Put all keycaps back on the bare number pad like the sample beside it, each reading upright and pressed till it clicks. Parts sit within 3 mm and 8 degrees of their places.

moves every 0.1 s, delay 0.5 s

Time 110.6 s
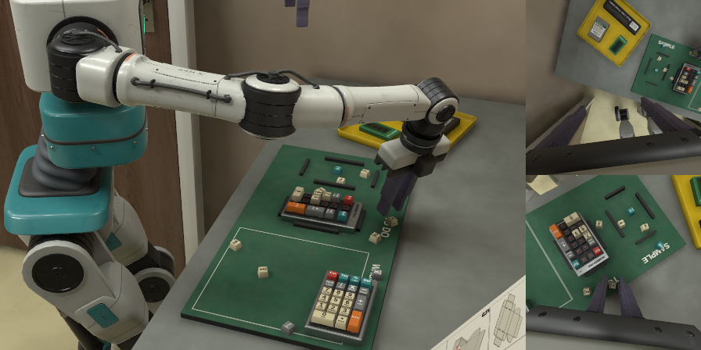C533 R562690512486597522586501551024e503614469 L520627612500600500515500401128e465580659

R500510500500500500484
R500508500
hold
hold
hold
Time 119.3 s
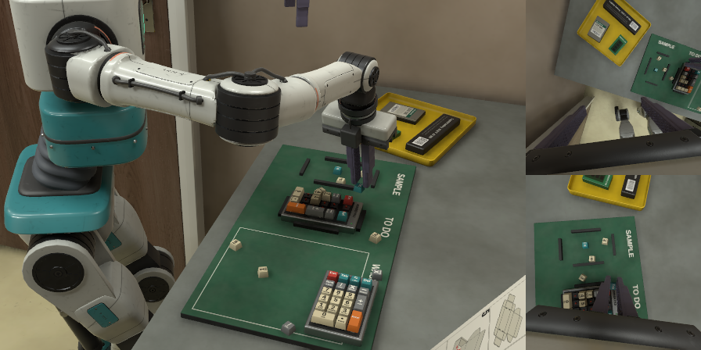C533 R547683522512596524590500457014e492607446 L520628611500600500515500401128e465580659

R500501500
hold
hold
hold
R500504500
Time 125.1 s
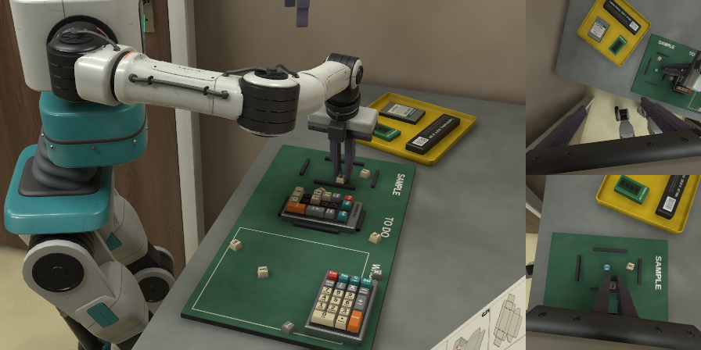C533 R544690548509597524593500463014e502610466 L520627612500600500515500401128e465580659

R484498470499452500500
R485500470500453501500e497499494
R486500470500456501500
R488500472499460500500
R491500479499469500500
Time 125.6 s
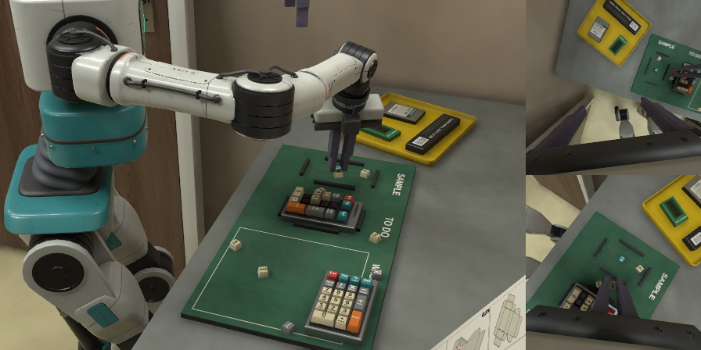C533 R538683538493597525595500531014e500610460 L520627611500600500515500401128e465580659

R494501486500479500500
R497502492500490500500
R499503497
R500503500
R500502501
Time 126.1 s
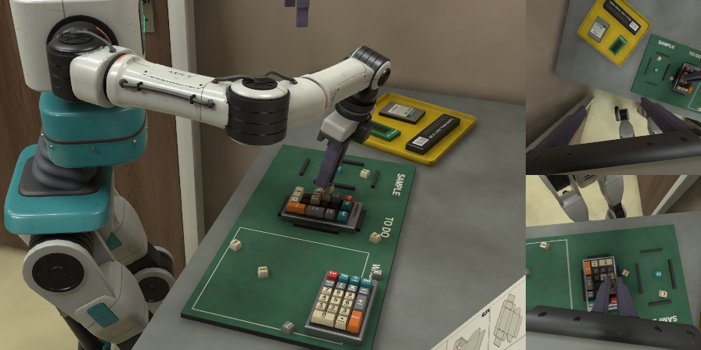C533 R530683522477597511544500590014e499610457 L520627612500600500515500401128e465580659

hold
hold
R500504500
R501508501
R501508501500499500500
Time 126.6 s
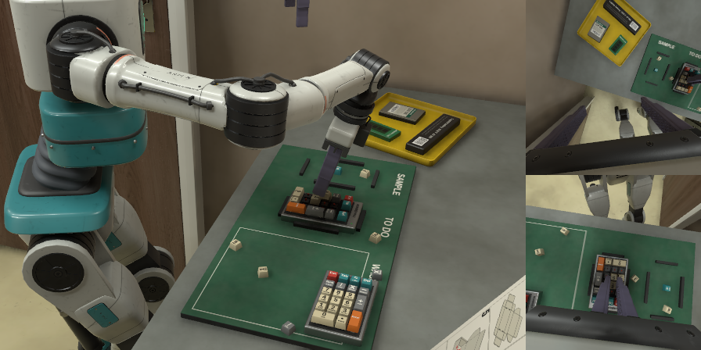C533 R529684519475597508531500595014e498611457 L520627612500600500515500401128e465580659

R500506500500499500510
hold
R500501500
hold
hold
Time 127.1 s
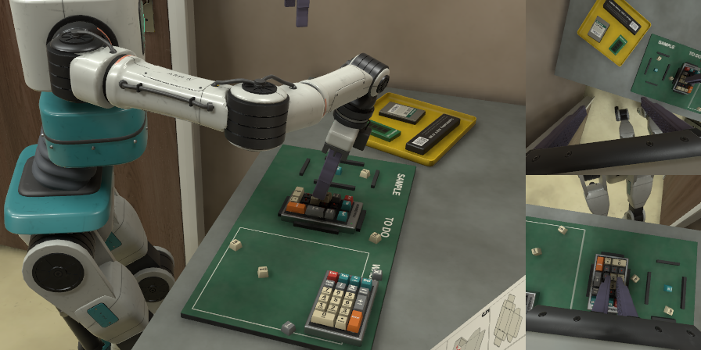C533 R529687520475597508531500595014e499612457 L520627612500600500515500401128e465580659

R500497500
R500494500
hold
hold
hold
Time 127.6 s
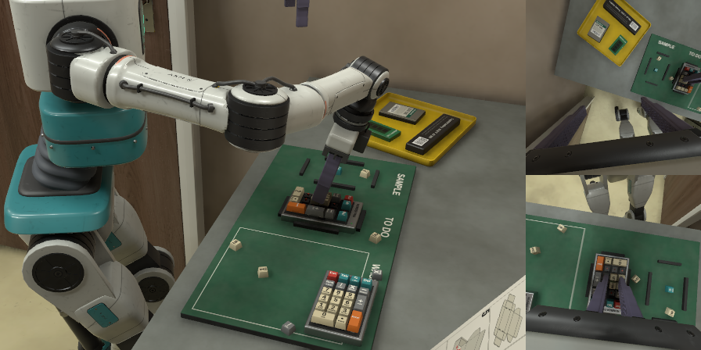C533 R529688520475597508530500595024e499612457 L520628612500600500515500401128e465580659

R502500508
R504501514
R503506511
R501510504
R500510500
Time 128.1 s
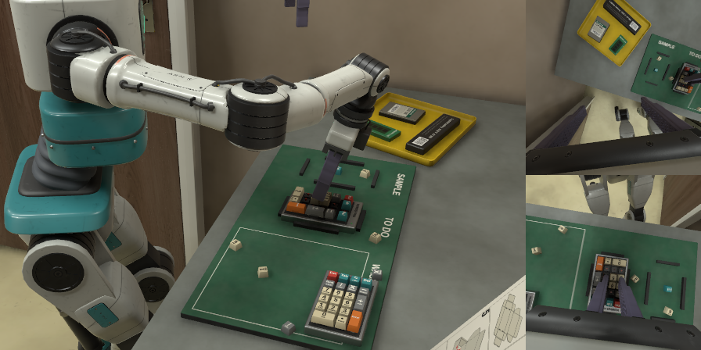C533 R529686520475597508530500595024e499611457 L520627612500600500515500401128e465580659

R500511500
hold
hold
R500502500
R498494499501501500500
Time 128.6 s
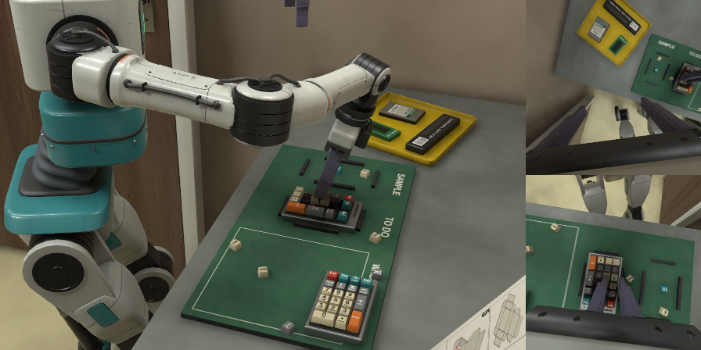C533 R531688524475597508531500595024e500613461 L520627611500600500515500401128e465580659

R490491493501503500500
R480492485501505499500
R469496477501508500500e481493464
R462498472500510500500
R458499470500511500500
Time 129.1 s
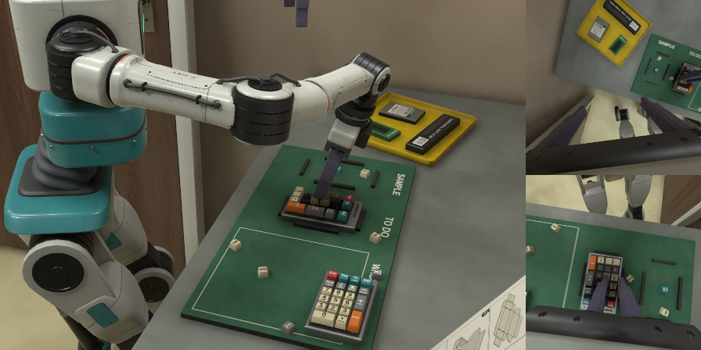C533 R530687524475597507531501595024e500612461 L520628612500600500515500401128e465580659

R457499469500512501500
R457500468500512501500
R457502469500512501500
R459504471500511501500
R464507473500510501500
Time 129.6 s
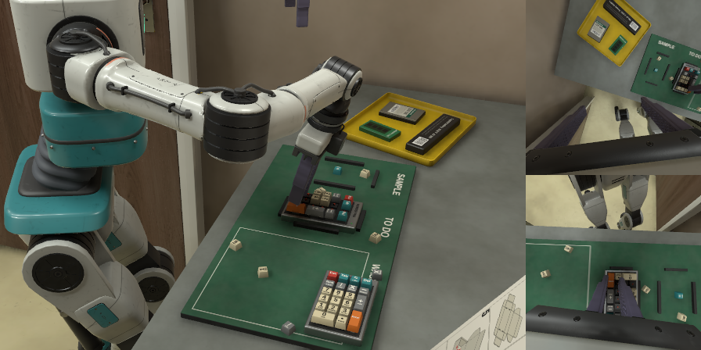C533 R513685511478597512545500589024e488610441 L520627612500600500515500401128e465580659

R474511481500507501500
R485514489500504501500
R494511495499502501500
hold
R500501500
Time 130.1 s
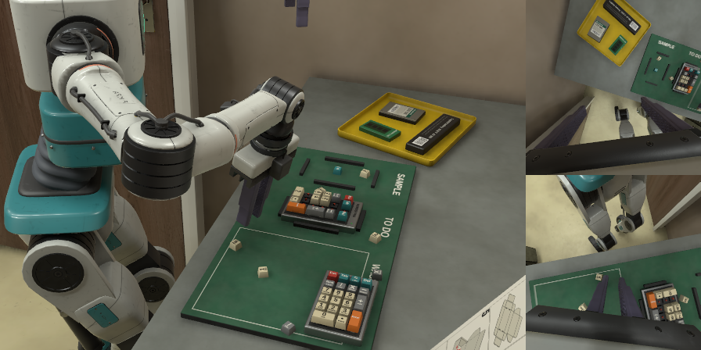C533 R491686495481597517564499577024e463610422 L520627611500600500515500401128e465580659

R501501500500500500500
hold
R500500500
hold
hold
